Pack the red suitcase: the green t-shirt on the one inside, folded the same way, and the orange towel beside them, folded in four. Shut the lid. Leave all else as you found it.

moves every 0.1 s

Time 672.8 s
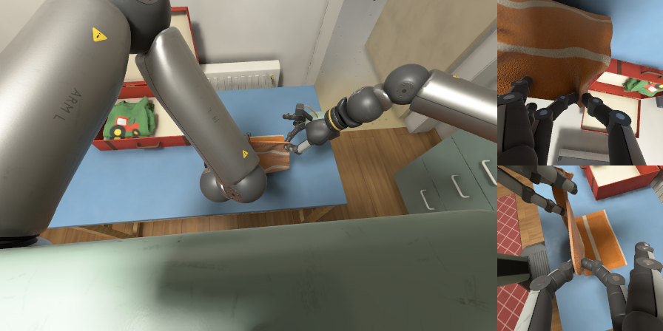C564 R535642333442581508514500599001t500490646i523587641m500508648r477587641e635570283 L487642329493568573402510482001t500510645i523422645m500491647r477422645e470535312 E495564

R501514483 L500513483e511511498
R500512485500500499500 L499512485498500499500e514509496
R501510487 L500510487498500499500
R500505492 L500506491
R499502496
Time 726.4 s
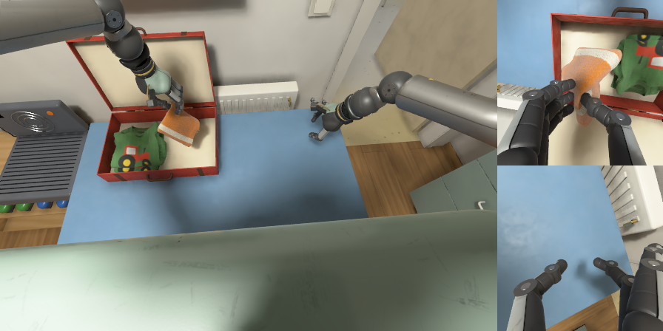C564 R565667368468590530517475595040t500471645i523598633m500528646r477603629e629574290 L443639367514599506401514491007t500509644i523484647m500484649r477484647e399540302 E495564

L498519498500500498500
L499519499500500498500
L499519498
L499517498500500499500
L500510499
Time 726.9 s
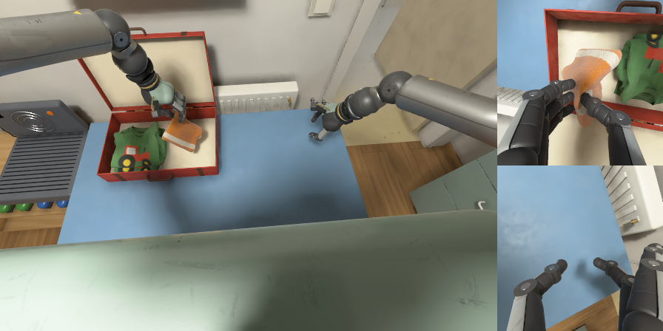C564 R565667368468590530517475595040t500471645i523598633m500528646r477603629e629574290 L443649367516598506402517491007t500509644i523484647m500484649r477484647e399546302 E495564

hold
hold
hold
hold
hold
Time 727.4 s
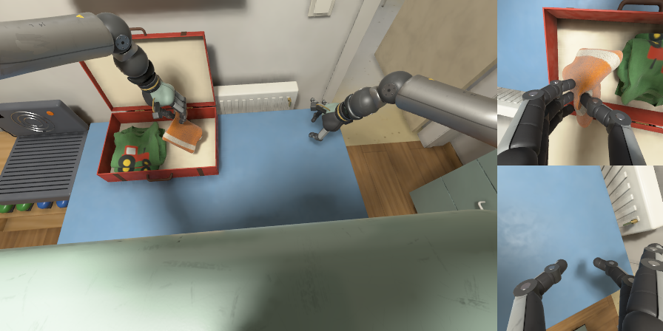C564 R565667368468590530517475595040t500471645i523598633m500528646r477603629e629574290 L443650367517598506402517491007t500509644i523484647m500484649r477484647e399547303 E495564

hold
hold
hold
hold
hold
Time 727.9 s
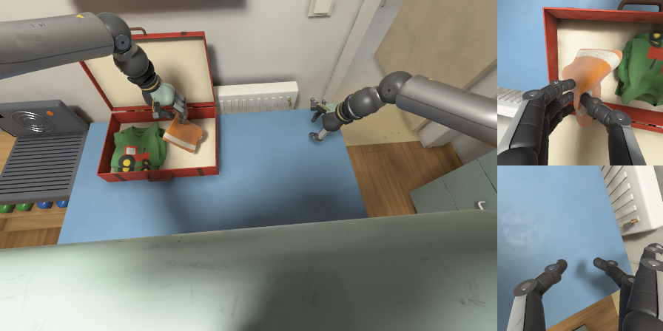C564 R565667368468590530517475595040t500471645i523598633m500528646r477603629e629574290 L443650367517598506402517491007t500509644i523484647m500484649r477484647e399547303 E495564

hold
hold
hold
L505499499
L511500499499500499500e510499507
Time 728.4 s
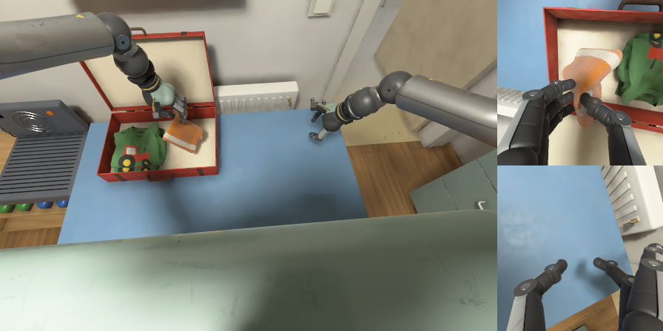C564 R565667368468590530517475595040t500471645i523598633m500528646r477603629e629574290 L444650367517598506402517491007t500509644i523484647m500484649r477484647e400547303 E495564

L514500500
L514500500500500499500
L514502500501501498500
L513504499
L510505499500500498500
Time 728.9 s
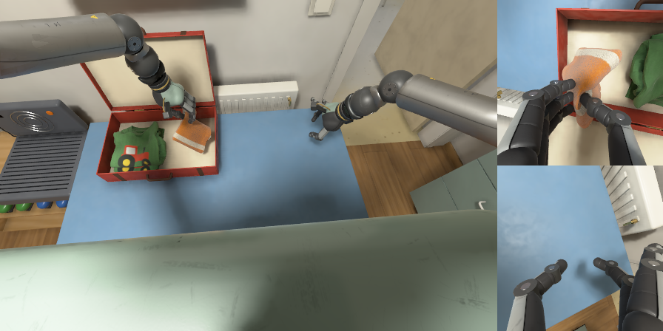C564 R565666368468590530517475595040t500471645i523598633m500528646r477603629e629574290 L451651368519598505402520492007t500509644i523484647m500484649r477484647e403547305 E495564

L507506500500500497500
L504511500499500495500
L502517499499500494500
L501520499499500493500
L499520499499500493500
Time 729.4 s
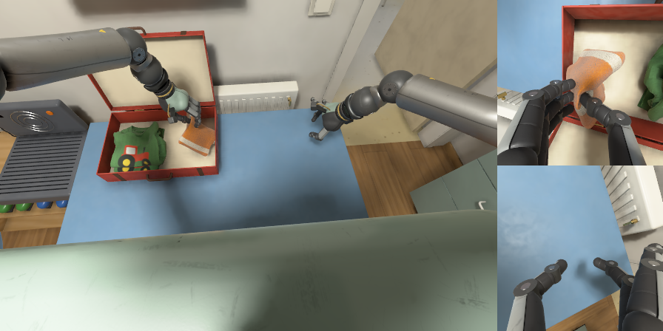C564 R565666368468590530517475595040t500471645i523598633m500528646r477603629e629574290 L454659368528596503404528492007t500508644i523484647m500483649r477484647e404554305 E495564

L496518498500500493500m500510497
L492518498501500493500
L488517497501500494500
L485516497501500494500
L484515498501499494500
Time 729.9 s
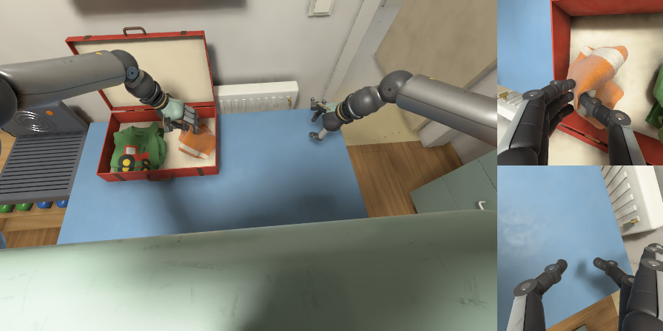C564 R565666368468590530517475595040t500471645i523598633m500528646r477603629e629574290 L450669368539592504408540492007t500508644i523484647m500483649r477484647e401562302 E495564

L486515497500499494500
L487515497501500494500
L488514498501500494500
L489513498500500495500m500510497
L491511498501500495500
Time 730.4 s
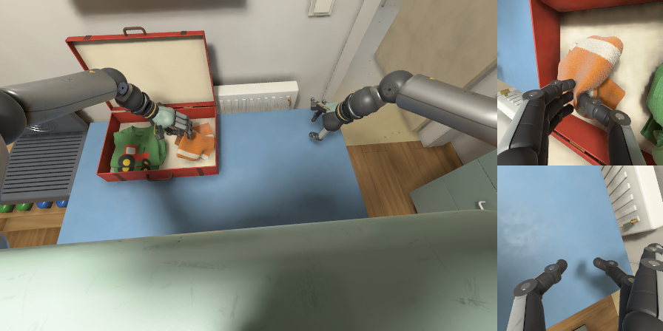C564 R565666368468590530517475595040t500471645i523598633m500528646r477603629e630574290 L443677367549587504413549492007t500507644i523484647m500483650r477484647e401569300 E495564

L492510498501500496500
L491510498500500496500
L493508498500500496500
L494507498501500497500
hold
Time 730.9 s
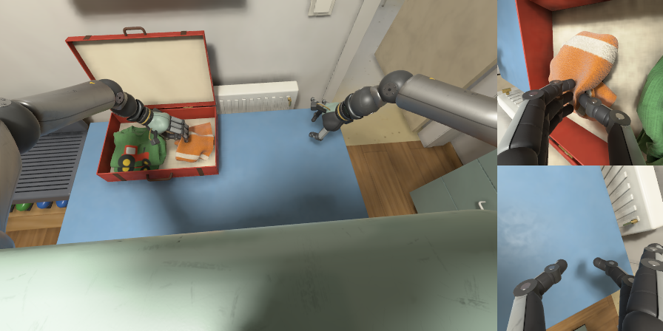C564 R565666368468590530517475595040t500471645i523598633m500528646r477603629e630574290 L439682367555583505417556493007t500507644i523484647m500482650r477484647e402575299 E495564

L499500498
hold
hold
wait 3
L502492499500500502500
L505485499499500504500
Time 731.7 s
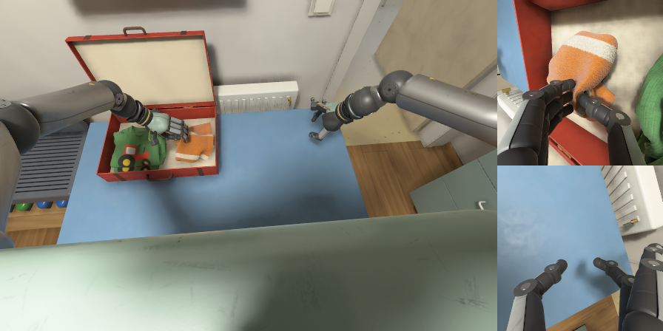C564 R565666368468590530517475595040t500471645i523598633m500528646r477603629e630574290 L440681367555584505417555493007t500507644i523484647m500482650r477484647e401574298 E495564

L507480500499500506500
L507479500500500507500
L508477500500500507500e499479505
L510475499499500507500e502477507
L511473499499500507500
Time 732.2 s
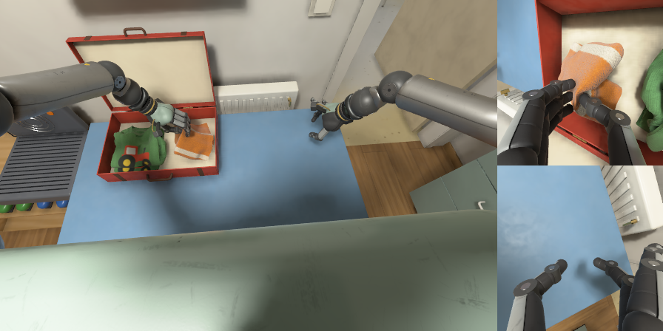C564 R565666368468590530517475595040t500471645i523598633m500528646r477603629e629574290 L444671367544590505411544492007t500507644i523484647m500483650r477484647e399563300 E495564

L512471500500500507500
L512469500500500507500
L513468500500500507500
L516467500501500508500
L517468500501500508500
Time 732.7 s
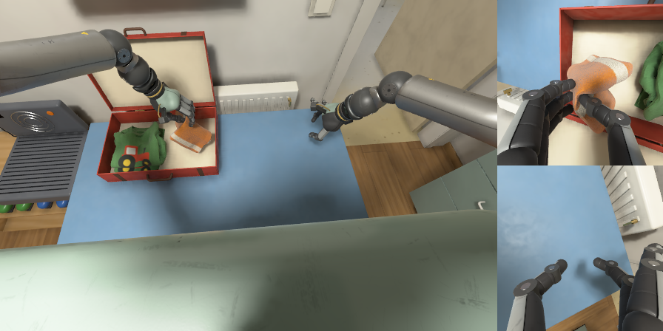C564 R565667368468590530517475595040t500471645i523598633m500528646r477603629e629574290 L451655368531595505405531492007t500508644i523484647m500483650r477484647e399552302 E495564

L520470500500500507500
L522471501500500506500
L526472501501500505500
L529474502501500504500e522482512
L531478501500500504500
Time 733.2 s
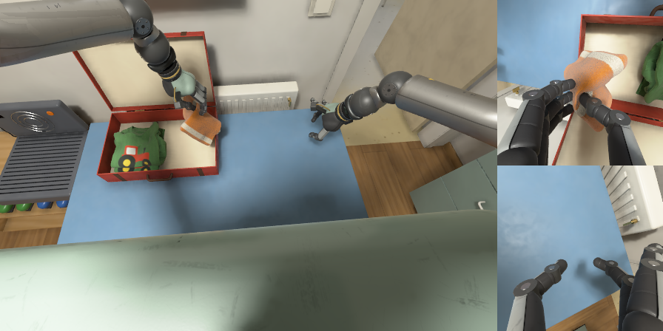C564 R565667368468590530517475595040t500471645i523598633m500528646r477603629e629574290 L462641369521597506403522492007t500508644i523484647m500483650r477484647e407542307 E495564

L533483502500500504500
L535493502
L536500502
L536506501
L534508501501500500500
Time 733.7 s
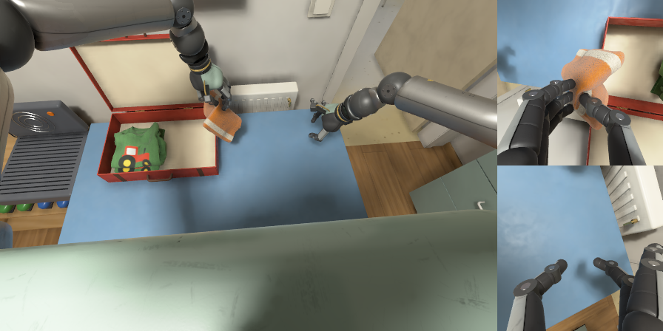C564 R565667367467590530517475595040t500471645i523598633m500528646r477603629e629574290 L482638371517598506402518492007t500508644i523484647m500483649r477484647e423542313 E495564

L528511501
L520513500
L511515500500500499500
L504517499
L501520499500500498500
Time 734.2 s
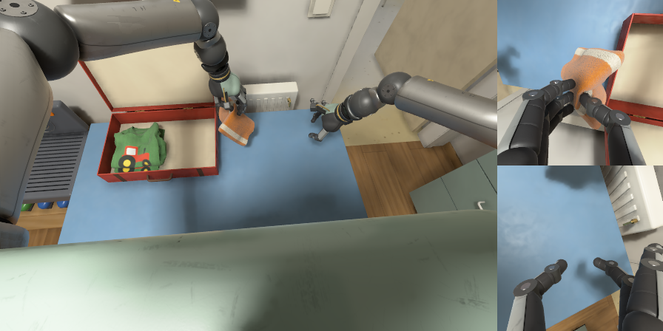C564 R564667367467590530517475595040t500471645i523598633m500528646r477603629e629574290 L492646372518598506402518492007t500508644i523484647m500483649r477484647e432548315 E495564

L500521499500500498500
L500521498499500498500
L500519499
L499511499
hold
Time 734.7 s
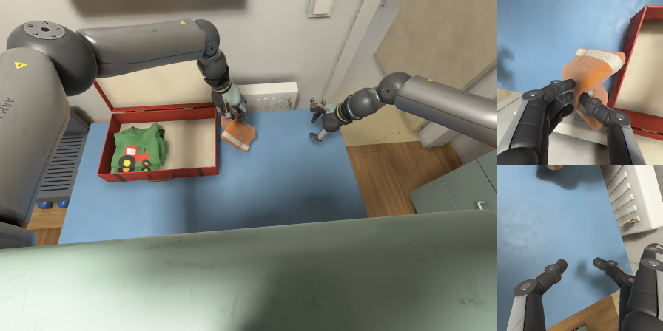C564 R564667367467590530517475595040t500471645i523598633m500528646r477603629e629574290 L493656372520598505402520492007t500508644i523484647m500483649r477484647e434555315 E495564

hold
hold
hold
L499498499
hold
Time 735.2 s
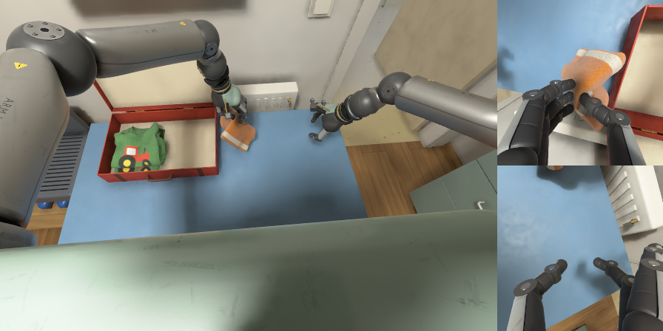C564 R564667367467590530517475595040t500471645i523598633m500528646r477603629e629574290 L493656372520598505402521492007t500508644i523484647m500483649r477484647e434555315 E495564

hold
hold
hold
hold
hold
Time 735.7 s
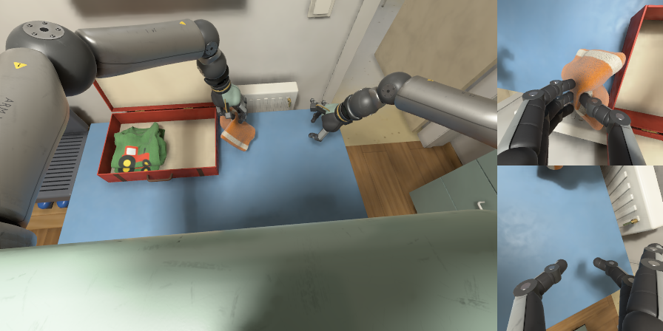C564 R564667367467590530517475595040t500471645i523598633m500528646r477603629e629574290 L493656372520598505402521492007t500508644i523484647m500483649r477484647e434555315 E495564

hold
hold
hold
hold
hold
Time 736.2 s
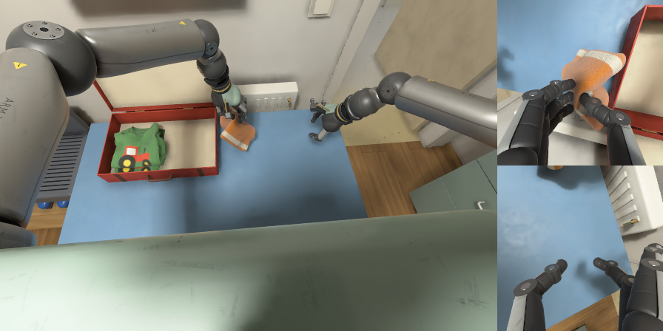C564 R564667367467590530517475595040t500471645i523598633m500528646r477603629e629574290 L493656372520598505402521492007t500508644i523484647m500483649r477484647e434555315 E495564

hold
hold
hold
hold
hold
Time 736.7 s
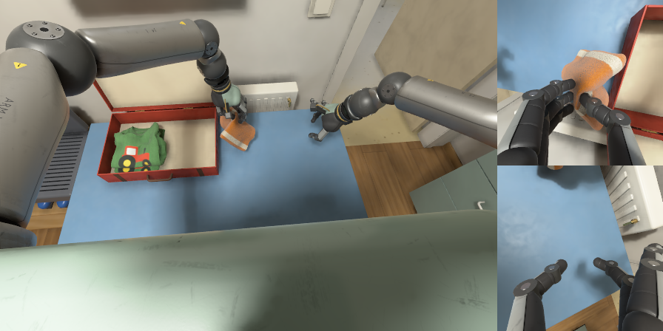C564 R564667367467590530517475595040t500471645i523598633m500528646r477603629e629574290 L493656372520598505402521492007t500508644i523484647m500483649r477484647e434555315 E495564

hold
hold
hold
hold
hold
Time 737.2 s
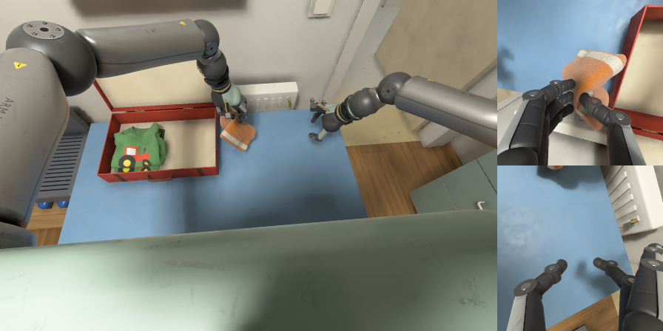C564 R564667367467590530517475595040t500471645i523598633m500528646r477603629e629574290 L493656372520598505402521492007t500508644i523484647m500483649r477484647e434555315 E495564

hold
hold
hold
hold
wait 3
L494500498500500498500e496498500
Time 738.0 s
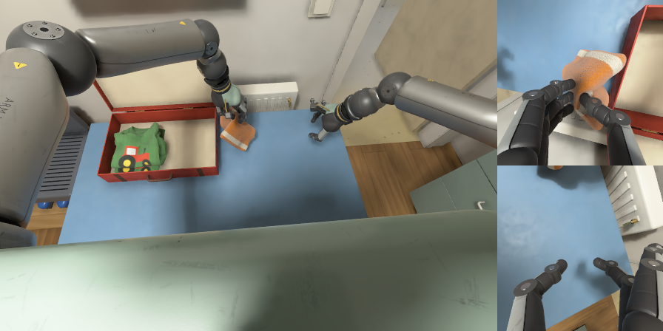C564 R564667367467590530517475595040t500471645i523598633m500528646r477603629e629574290 L493656372520598505402521492007t500508644i523484647m500483649r477484647e434555315 E495564

L488501497500500497500
L483502497499500496500
L483503497499500495500
L481505497499500495500
L481505498499500494500
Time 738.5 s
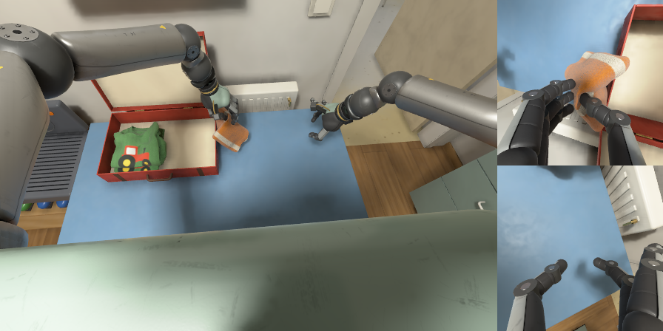C564 R564667368468590530517475595040t500471645i523598633m500528646r477603629e629574290 L486657371527596504404527491007t500508644i523484647m500483650r477484647e424555313 E495564

L479506497500500494500
L478507497500500493500
L477509496500500492500
L476510497501500491500
L477512496501500490500
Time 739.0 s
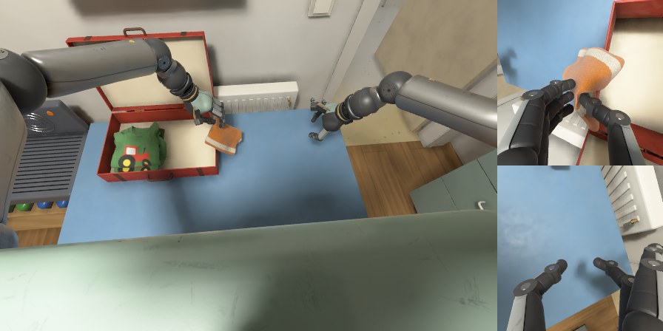C564 R565667367467590530517475595040t500471645i523598633m500528646r477603629e629574290 L474662370540591504409541492007t500507644i523484647m500483650r477484647e411560308 E495564

L477513497501500490500
L477514497501500491500
L478514497501500492500
L480514497501500493500
L482514497500500494500
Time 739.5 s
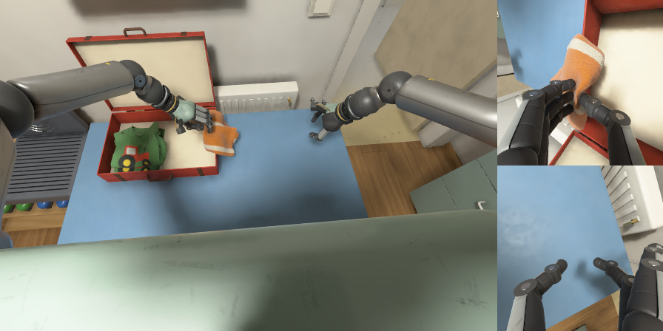C564 R565667368468590530517475595040t500471645i523598633m500528646r477603629e629574290 L463669369554584505417555493007t500507644i523484647m500483650r477484647e403568302 E495564

L483513497500500494500
L484513498501500495500
L486512498501500496500
L487512497500500496500
L489510497500500497500
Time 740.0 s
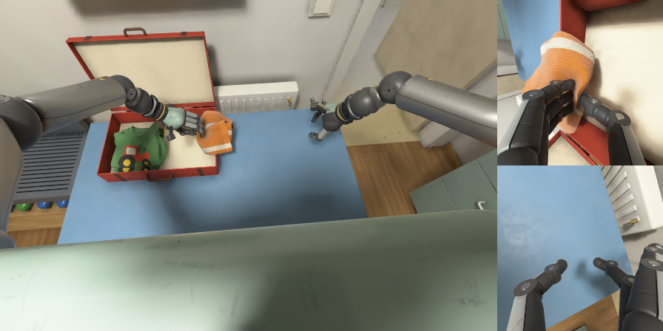C564 R565667368468590530517475595040t500471645i523598633m500528646r477603629e629574290 L456676369561579506422562493007t500507644i523483647m500483650r477483647e403574300 E495564

L491508498501500497500
L495504498
hold
hold
L500499499
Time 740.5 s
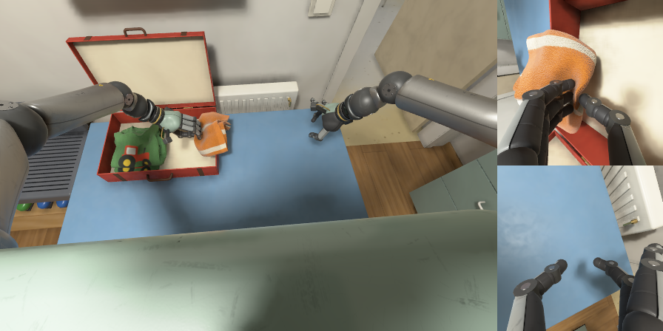C564 R565667368468590530517475595040t500471645i523598633m500528646r477603629e629574290 L453679368564576506424564494007t500507643i523483647m500483650r477483647e403577299 E495564

hold
hold
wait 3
L497501498
L494503498500499501500
L492504498
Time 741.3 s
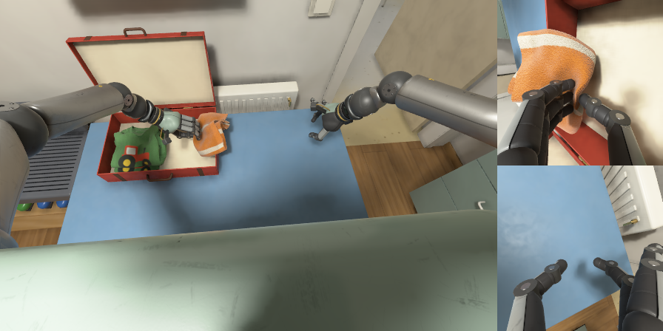C564 R565667368468590530517475595040t500471645i523598633m500528646r477603629e629574290 L452680368564577506423564493007t500507643i523483647m500483650r477483647e403577299 E495564

L490505498500500501500
L488505498
L488505498500500501500
L487505497
L487504497500500502500
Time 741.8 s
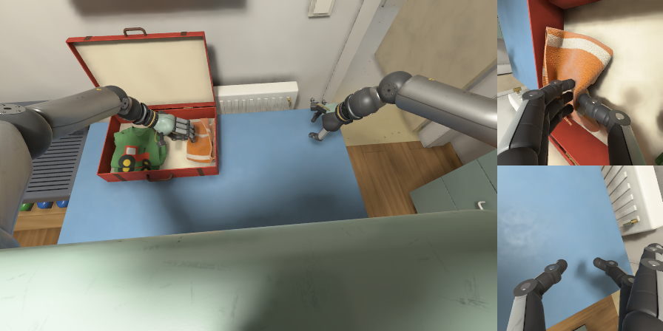C564 R565667368468590530517475595040t500471645i523598633m500528646r477603629e629574290 L445683367562578506422562493006t500507643i523484647m500483650r477483647e404578298 E495564

L486503497499500503500
L487503498499500505500
L487502498500500506500
L487501498500500506500
L488501497500500505500
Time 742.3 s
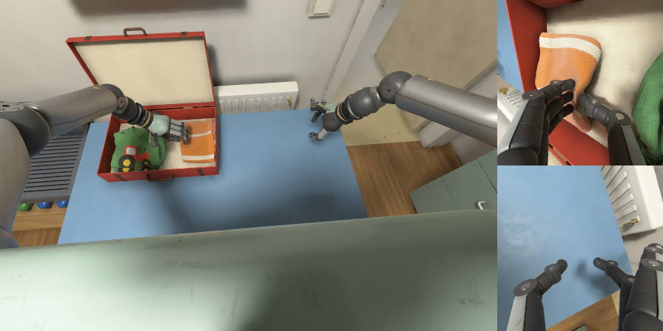C564 R565667368468590530517475595040t500471645i523598633m500528646r477603629e629574290 L438685367554584505417555492007t500507644i523483647m500483650r477483647e404577299 E495564

L490501497500500505500
L491500498500500504500
L492499498500500503500
L496499498499500502500
hold
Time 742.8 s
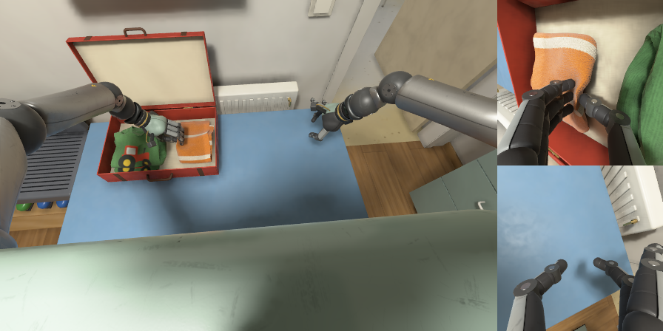C564 R565667368468590530517475595040t500471645i523598633m500528646r477603629e629574290 L434686367550587505414550492007t500507644i523483647m500483650r477483647e404576299 E495564

L500499499
hold
hold
L500501498500500504500
L501502498500500509500
L502503498499500513500e509491509
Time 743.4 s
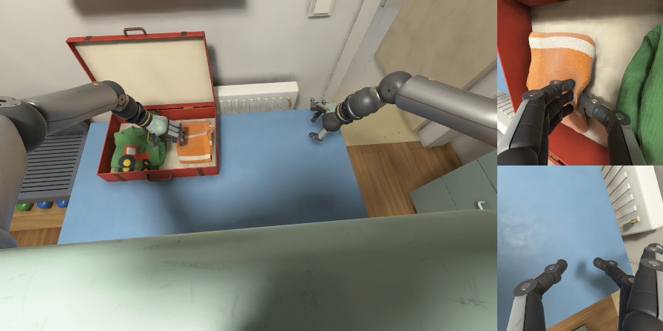C564 R565667368468590530517475595040t500471645i523598633m500528646r477603629e630574290 L434687366544590504411544492007t500507644i523484647m500483650r477483647e404575300 E495564

L502503498499500515500
L502503499499500514500
L501502499499500511500
L500501499499500507500m500510497
L499500499
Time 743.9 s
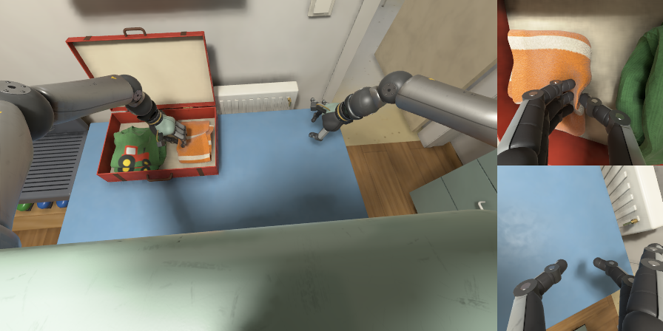C564 R565667368467590530517475595040t500471645i523598633m500528646r477603629e629574290 L434688366524597502403524491007t500508644i523484647m500483649r477483647e409571304 E495564

hold
hold
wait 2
L500500498
L500501498
hold
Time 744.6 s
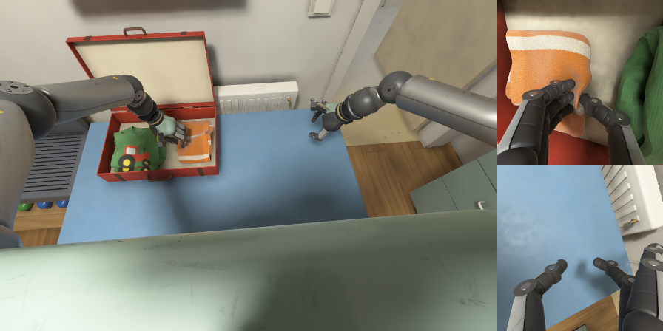C564 R565667368468590530517475595040t500471645i523598633m500528646r477603629e629574290 L434689366524597502403524491007t500508644i523484646m500483649r477483647e409571304 E495564

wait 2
Lt500510501i500502500m500503497r500502500
Lt500515501i500499500m500499496r500499500
Lt500520500i500494500m500495496r500495500
Lt500521499i500489500m500490497r500491500
L500499499t500513500i500485500m500488500r500489500
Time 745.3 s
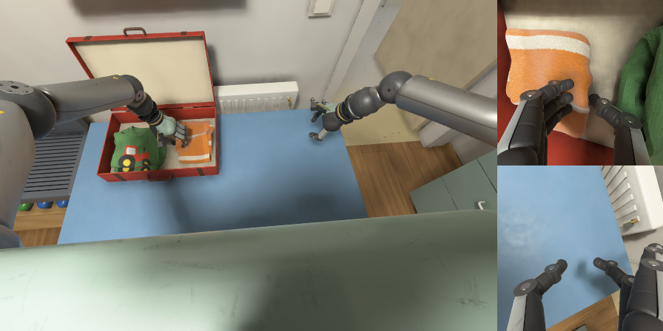C564 R565667368468590530517475595040t500471645i523598633m500528646r477603629e629574290 L434689366524597502403524491028t500526645i523480646m500480645r477480647e409571304 E495564

Lt500506500i500485500m500491501r500491500
Lt500501500i500488500
Lt500499500i500492500m500498501
Li500496500
Li500499500
